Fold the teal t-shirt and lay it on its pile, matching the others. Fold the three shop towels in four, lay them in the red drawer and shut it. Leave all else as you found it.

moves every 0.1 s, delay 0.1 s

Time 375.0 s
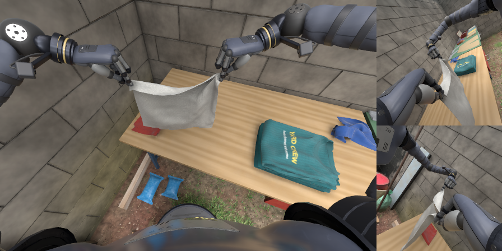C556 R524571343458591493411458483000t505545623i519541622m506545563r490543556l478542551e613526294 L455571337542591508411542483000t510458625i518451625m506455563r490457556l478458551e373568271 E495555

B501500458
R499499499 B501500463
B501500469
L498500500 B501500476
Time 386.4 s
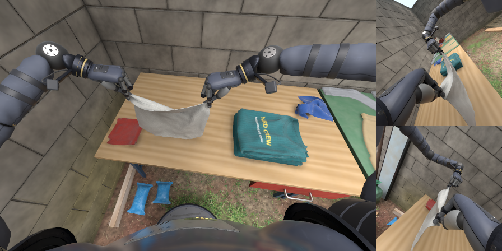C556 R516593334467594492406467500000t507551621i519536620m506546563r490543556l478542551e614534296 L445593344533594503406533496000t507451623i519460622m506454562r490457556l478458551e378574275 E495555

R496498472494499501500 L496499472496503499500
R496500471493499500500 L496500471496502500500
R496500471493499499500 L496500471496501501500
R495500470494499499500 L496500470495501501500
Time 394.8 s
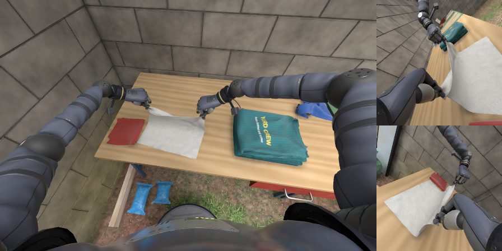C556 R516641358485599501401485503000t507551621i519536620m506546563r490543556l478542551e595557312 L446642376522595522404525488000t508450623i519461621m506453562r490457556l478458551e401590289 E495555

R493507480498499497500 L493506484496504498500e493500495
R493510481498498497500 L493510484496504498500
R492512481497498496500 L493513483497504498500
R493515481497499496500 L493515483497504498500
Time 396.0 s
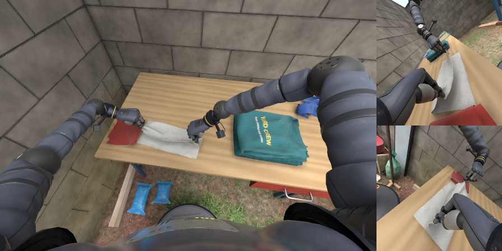C556 R508657332503599490400503499000t507551621i519536620m506546563r490543556l478542551e583553318 L438657353534594503406534501000t508450623i519461621m506453562r490457556l478458551e398596282 E495555

R496512487498499496500 L497511488498503498500
R497509490498499497500 L498509491499502499500
R498506493 L498506494499502499500
R499503496 L499503497
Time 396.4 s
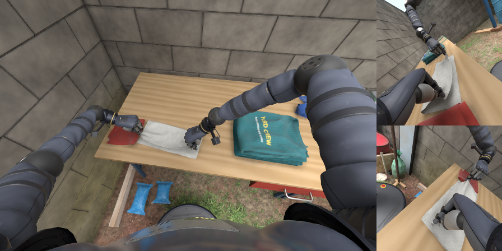C556 R507662326509599487400508497000t507551621i519536620m506546563r490543556l478542551e576554320 L437662347537593499407537504000t508451623i519461621m506453562r490457556l478458551e399598281 E495555

hold
hold
hold
R500501499 L499501499
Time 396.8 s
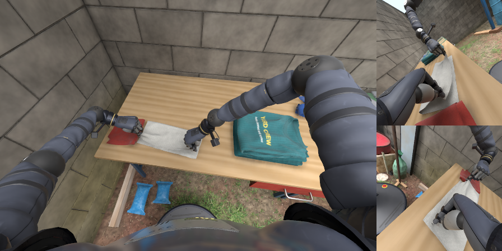C556 R506663325509599487400509497000t507551621i519536620m506546563r490543556l478542551e575554320 L436663347537593498407538505000t508451623i519461621m506453562r490457556l478458551e399598281 E495555

R500502499 L499502498
R500504498 L498504498500501500500
R500505498 L498505498
R500506498 L498506497500501500500
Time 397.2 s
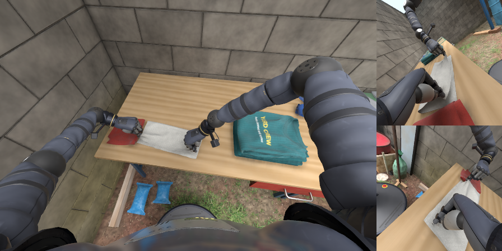C556 R506664325509599486400508496000t507551621i519536620m506546563r490543556l478542551e575555320 L436664346537593498408538506000t508451623i519461621m506453562r490457556l478458551e400599281 E495555

R500505498 L498506496
R500505497 L497506497500501500500
R501505497 L497505497
R501505498 L498505498500501500500
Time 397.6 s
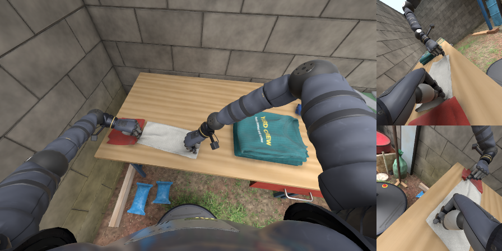C556 R506667324509599487400508496000t507551621i519536620m506546563r490543556l478542551e575557320 L435667345538593497408538507000t508451623i519461621m506453562r490457556l478458551e401599282 E495555

R500505498 L498505498
R500503498 L499503498
R500502499 L499502498
hold
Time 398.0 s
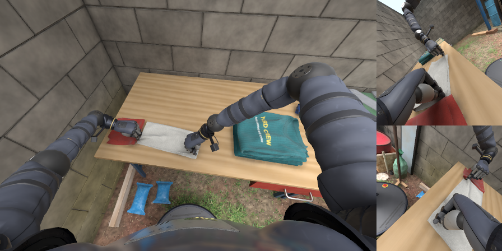C556 R506669323509599486400508496000t507551621i519536620m506546563r490543556l478542551e574558320 L434669344538593497408538508000t508451623i519461621m506453562r490457556l478458551e402600282 E495555

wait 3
Rt509507498
Rt508500500i499503501m500499502r500499501l500499501 Lt509495498i500499500m500501501r500500502l500501501
Rt506486503i498517505m500497505r500498505l501499503 Lt507512502i497483505m500503505r501503503l501501503
Rt505479503i497526505m500499507r500499506l501498507 Lt505525502i496472504m500503510r500502506l501503506
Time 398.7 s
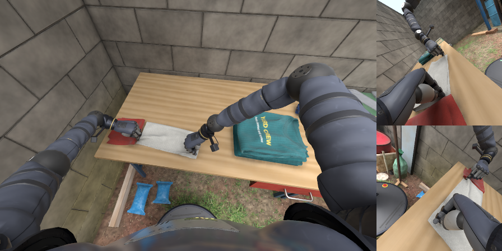C556 R506669323509599487400508496000t507551621i519537620m506545563r490543557l478541551e574558320 L434669344538593497408538508000t508450623i519461621m506454563r490458557l478459551e402600282 E495555

Rt505478504i496530506m500499509r500499504 Lt506522502i496471505m500501507l501501505
Rt509470504i495535506r500500502 Lt507526502i496469505m500500506r500500503l500501503
Rt513472503i495533503m500500502r500500502l500500502 Lt506515501i498482502m500501503r500500502l500500502
Rt504491501i498510501m500500502r500500502l500500502 Lt502507500i499495500m500501503r500500502
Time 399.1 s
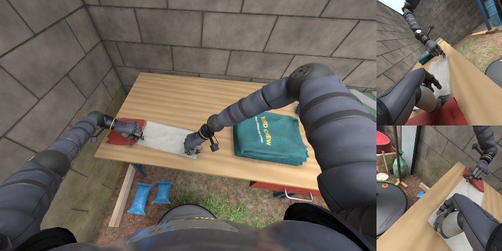C556 R506669323509599487400508496016t514525624i515568625m506544573r490541562l479539558e574558320 L434669344538593497408538508014t514473623i515432625m506456572r490460562l478461557e402600282 E495555

Rt499502500i500498501r500500502 Lt502505501i500501500r500500502l501500502
Rt498506500i501492501r500500502 Li500503500r500500502
Rt499504500 Lr500500502l500500502
Rr500499501 Ll500500501
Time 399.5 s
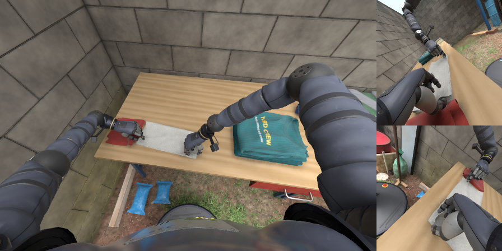C556 R506669323509599487400508496019t515523624i515571626m506543574r490541565l478539559e574558320 L434669344538593497408538508017t515475624i515429625m506457574r490460565l479461559e402600282 E495555

hold
Rr500499501 Lt500503501
hold
hold
Lt500504501
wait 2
R501498497500501500500 L496500498500501501500t500504501
R502496494501501501500 L491498497
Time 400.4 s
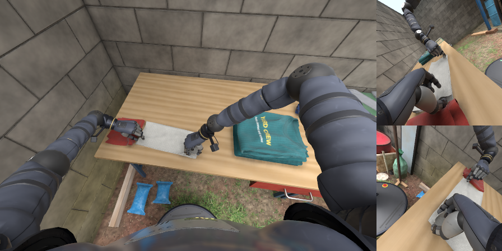C556 R506669323509599487400508497018t515524625i515570626m506543574r490540566l478539559e574558320 L434669344537593497408537508017t515476624i515430625m506457574r490460566l479461560e402600282 E495555

R504494492502502502500 L487494497500500502500
R505492491502502502500 L487491497e486492493
R506490493503502503500 L492489498501500502500t500499500
R506489496503503504500 L497487499501501503500t500497499
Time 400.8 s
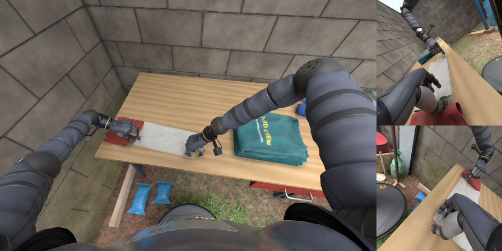C556 R508666319506599489400506500018t515524625i515570626m506543574r490540566l478539559e577555320 L429666342535594497407535509020t515479625i515430625m506457574r490460566l479461560e398598280 E495555

R507488497503504505500 L500487500500501504500
R508487498503504505500 L501487501500501504500
R508486499503504505500 L502485501500501504500
R507485500503504505500 L502485502500501504500
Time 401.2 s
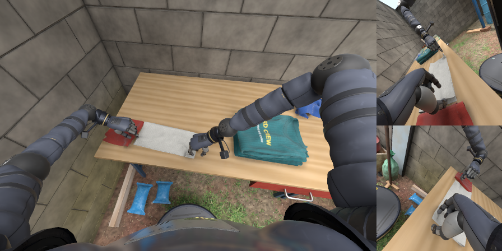C556 R511660318498600494400498506018t515524625i515570626m506543574r490540566l478539559e584552317 L428660343529596497405529510017t515476624i515430625m506457574r490460566l479461560e393595278 E495555

R507484502503504505500 L503484504501502503500
R508484503503504505500 L504483505501502503500
R508485503503503504500 L504484506500501503500
R507486504502503504500 L505486506500501503500
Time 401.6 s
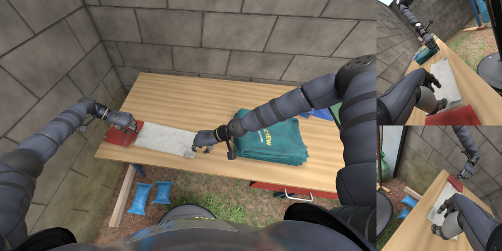C556 R514653320490600499401490512018t515524625i515570626m506543574r490540566l478539559e594549313 L430653344524597497404524513017t515476624i515430625m506457574r490460566l479461560e390592278 E495555

R505489504502502503500 L504489505500501502500
R504492503501501502500 L503493503500501502500
L501496502500500501500
hold
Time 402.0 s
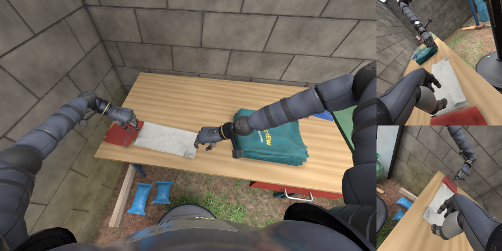C556 R516649321486599502402486514018t515524625i515570626m506543574r490540566l478539559e601548309 L431649346520598497403520514017t515476624i515430625m506457574r490460566l479461560e390590280 E495555

hold
hold
Lt500501500i500499500m500499501
Lt499509502i500490502m500499512r500500503l501501501
Lt499521502i502479502m499490532r499499525l502503513
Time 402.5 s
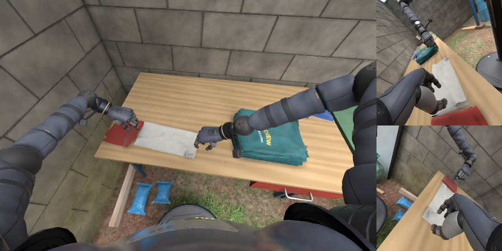C556 R516649321486599502402486514018t515524625i515570626m506543574r490540566l478539559e601548309 L431649346521598497403521514017t515476624i515430625m506457574r490460566l479461560e390590280 E495555

Lt500529499i502472499m498462546r497474550l499491537
Lt501527497i502476497m498441536r495444550l493460546
Li502486497m499449517r498438527l491434526
Lt500508498i502494498m500479502l492447505
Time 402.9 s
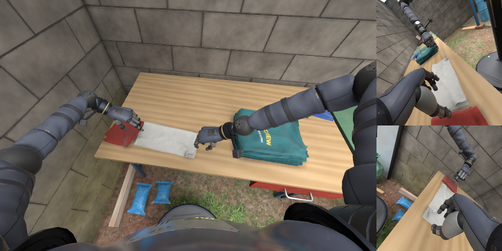C556 R516649321486599502402486514018t515524625i515570626m506543574r490540566l478539559e601548309 L431649346521598497403521514078t515504625i517400626m504422623r487435617l477451599e390590280 E495555

Li503498499m500491499l499476495
Lr501494499l502494497
Ri500501500 Li502497499m500495500l502496498
Rt500495501i500507501m500501505r500500502 Ll500497498
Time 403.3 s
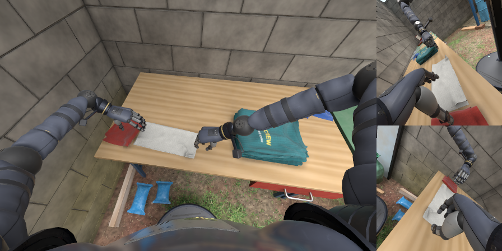C556 R516649321486599502402486514018t515524625i515570626m506543574r490540566l478539559e601548309 L431649346521598497403521514096t515512623i520398625m504395625r487395622l472400604e390590280 E495555

Rt499483502i500518502m498508528r500499518l502497508 Ll500498499
Rt500471500i502528500m497534546r498514542l500503531
Rt500471497i505526497m498558541r496551551l496531547
Rt500480496i506517496m499552521r497564534l490559535
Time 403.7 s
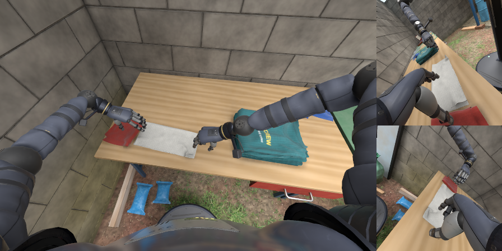C556 R516649321486599502402486514048t515508626i515589628m504552604r490540588l482537572e601548309 L431649346521598497403521514096t515512623i521397625m504393625r488393622l472396602e390590280 E495555

Rm501529504r500545512l492555512
Rt500496499m500511500r501519499l499534494
Rr501509499l502511495
Rl501507496
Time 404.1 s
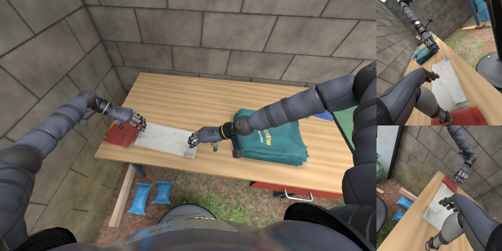C556 R516649321486599502402486514096t515488623i521601626m504604625r487601623l471596607e601548309 L431649346521598497403521514096t515512623i521397625m504393625r488393622l472396602e390590280 E495555

R500499500t500515502i500495500m500491500r500492499l500489504 L504500500t500486501i500508500m500509500r500508500l500506503
R499499501500501500500t500518502i500491500m500488500l500489504 L510499500500500501500t500483501i500511500m500512500r500512500l500508504
R498499501t500515501m500489500r500490499l500488503 L517498501501501502500t500485501i500512500m500512500r500511500
R497498501500501499500t500511500i500496498m500489500r500488500l500491500 L524498502501501502500t500487500i500511500m500512500r500511500l500505502
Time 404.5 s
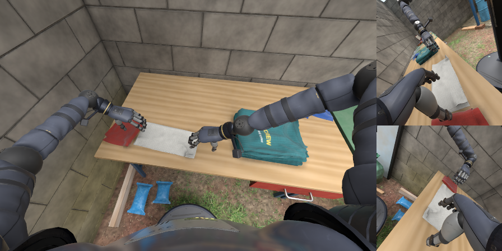C556 R516649322486599502402486514083t515499625i521595627m504598626r488597622l473588609e601548309 L433649347520598497403520514083t515501624i521405626m504401625r488401622l472401605e391590280 E495555

R497497502t500511500i500494499m500488500r500487500l499494499 L528497502500501502500t500486500i500513500m500512500r500511500l500509503
R496497502500501499500t500513500i500490500m500488500r500488500 L530497502500501502500t500487500i500512500m500512500r500511500l500516503e506497507
R496498502t500511500i500489500m500488500r500488500l499494499 L529497502501501503500t500489500i500512500m500512500r500511500l500518502e507498508
R496497502500501499500t500509500i500489500m500488500r500488500l500497500 L529497502501501503500t500492500i500510500m500512500r500512500l500513500e509501507
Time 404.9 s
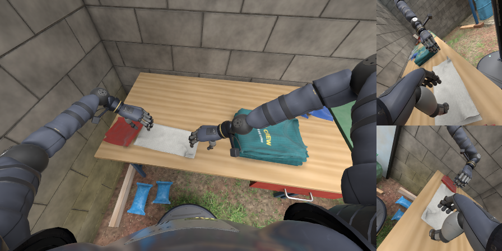C556 R514648322488599502402488516056t515514625i521586626m504584626r488583621l473578610e598545311 L444648347517599497403517515051t515484624i521420625m504416625r488415622l472413609e393590282 E495555

R497497502t500502500i500489500m500494500r500495500l500496500 L529497502501501502500t500499500i500505500m500505500r500511500l500504500e510501508
R497497501500501499500t500503500i500495500m500494500r500496500 L529497501501501502500t500499500i500503500m500505500r500505500l500503500
R496498501t500499500i500498500m500499500 L530498501500501503500t500499500i500502500m500501500r500503500
R496497502500501499500t501507498i500497499m500497499 L529498502500501503500t501489498i500507499m500503499
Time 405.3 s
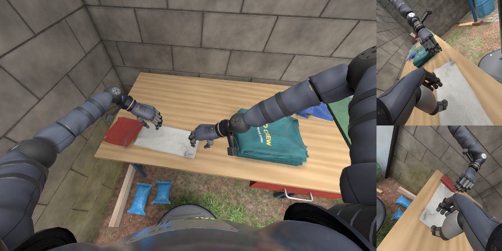C556 R513647323489599502402489517037t515521625i521573626m504573626r488573622l472574609e595543312 L457647348512599498402513517036t515479624i521428625m504426625r488428622l472425609e398591286 E495555

R496497502500501499500t500501500i500498500m500499500 L529497502501501502500t500497500i500502500m500501500
R496497502t500507499i500496500m500497500 L529497502501501502500t501491498i500505499m500504499
R496498502500501499500t501511498i500494499m500496499 L529497502501500503500t499504501i500497501m500501501
R497497502500501499500t500498500i500499500m501500500 L529497502501500503500
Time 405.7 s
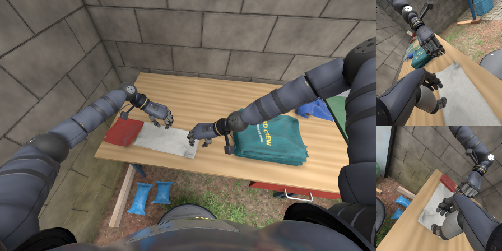C556 R511646324490600502402490518031t515525624i521571625m504570625r488571622l472573609e591540314 L470646349508600499402508519026t516472624i521433625m504429625r488429622l472427609e404591290 E495555

R497497501500501499500i500502500m500502500 L529497501500501502500t499506501i500496500
R496497501499501499500 L529497502500501502500e518496512
R496498501m500501500e496498501 L529497502501501503500e519495512
R496498502500501499500e497498501 L529497502501501503500e520496511
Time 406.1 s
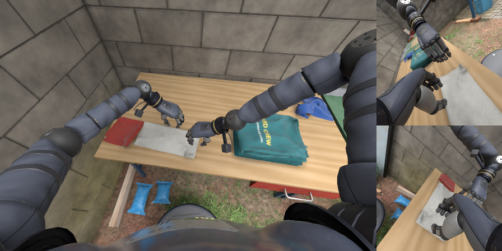C556 R509644325492600501402492520032t515524624i521570625m504570625r488571622l472573609e588538315 L483644350504600499402504520031t515476624i521430625m504430626r488429622l472427609e412590296 E495555

R497497502e496497501 L529497502501501502500e522497510
R496497502500501499500e495496501 L529498501501501502500e523497509
R496497502 L529497502501501503500e524496509
R496497502500501499500 L529497502e525495510
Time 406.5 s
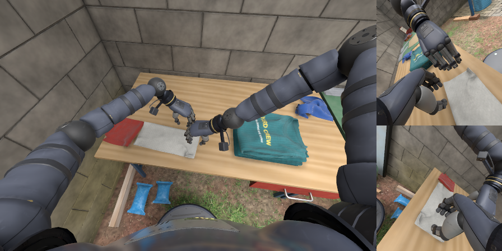C556 R508644326493600501403493521033t515523624i521570625m504571625r488571622l472573609e586537316 L495644351500600500402500521032t515477624i521430625m504430626r488429622l472427609e422589300 E495555

R497498502 L527498501500501502500
R497498501 L524498501501501502500
R497498501500501499500 L520498501501500502500
R498498501 L515498501
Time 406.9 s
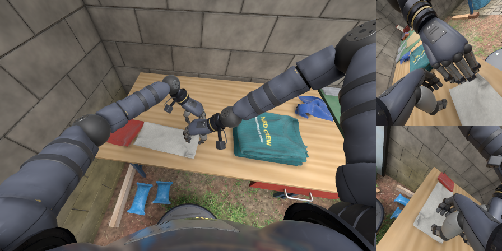C556 R506643326494600501403494522033t515523624i521570625m504571625r488571622l472573609e584535316 L507642352496600501403496523032t515477624i521430625m504430626r488429622l472427609e432587304 E495555

L508499500500500501500
hold
L501500500
hold
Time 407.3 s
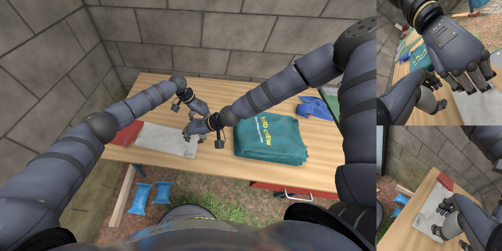C556 R506642327495600501403495523033t515523624i521570625m504571625r488571622l472573609e582534316 L511642352495600501403494522032t515477624i521430625m504430626r488429622l472427609e437586304 E495555

hold
R499502500 L499501500
R499508500e502510500 L499508500e499508500
R500516500e503518499 L500516500e499517500
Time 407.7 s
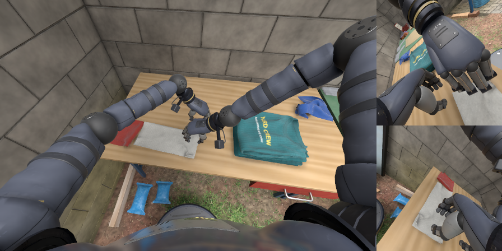C556 R506642327495600501403495523033t515523624i521570625m504571625r488571622l472573609e582534317 L511642352495600501403495522032t515477624i521430625m504430626r488429622l472427609e437586305 E495555

R501522500e502523500 L500523500e500522500
R500526500e501526501 L500526500e501523499
R500524500e500524501 L500524500e501522499
R500521500e500521500 L500521500e500521500
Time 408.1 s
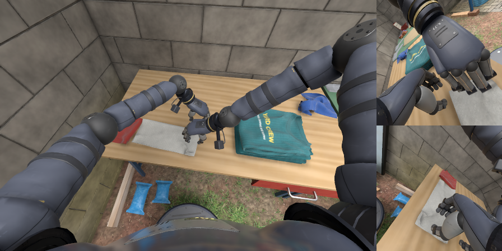C556 R506644327495600501403495523033t515523624i521570625m504571625r488571622l472573609e583536316 L511644352495600501403495522032t515477624i521430625m504430626r488429622l472427609e437586304 E495555

R500519499e500520500 L500519499e499521500
R500518499e500518500 L500518499e499520500
R500512500e500512499 L500512500e498516501
hold
